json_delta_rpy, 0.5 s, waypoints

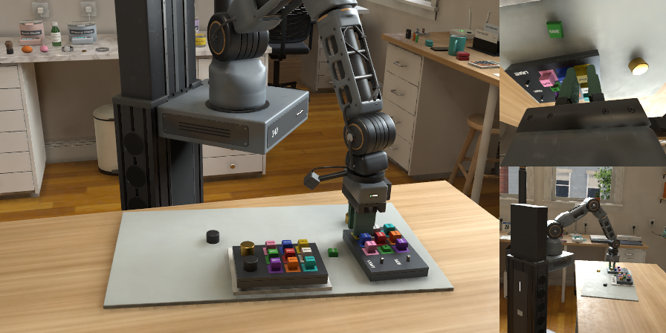R 447 -257 853, 0 0 -100, -57 82 0, 17. Base. Camera 664 -1268 1392, -38 84 -38, 91 41 1

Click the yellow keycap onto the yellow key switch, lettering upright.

{"arm": {"position": {"x": -0.3, "y": 0.2, "z": -11.9}, "rotation": {"roll": 0.0, "pitch": -0.1, "yaw": 0.0}, "grip": 0.00}}
